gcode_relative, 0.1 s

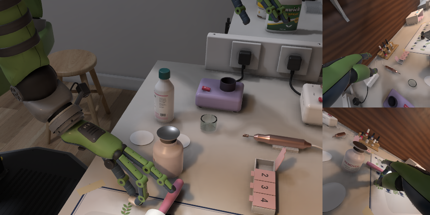R 571 -304 12, 19 -5 -98, 95 -26 20, 41, tips 22 73 139, 27 162 112, 7 97 143. L 731 65 238, 8 -4 -100, -88 47 -9, 61, tips 25 -87 131, 27 -158 117, 5 -169 124. Camera 783 -752 513, -22 81 -54, 97 26 0

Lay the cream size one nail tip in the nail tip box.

T1 G91 G1 X-0.1 Y-0.4 Z3.8 A0.0 B0.0 C0.0 S26.3
T2 G91 G1 X0.0 Y0.0 Z0.0 A0.0 B0.0 C0.0 S61.5
